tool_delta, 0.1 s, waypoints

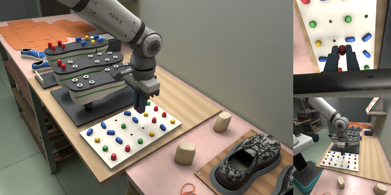R 19 455 567, 0 100 -1, -64 1 77, 14. Camera 558, 5 59 81, 100 -9 0

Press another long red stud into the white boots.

R510539464500501501486
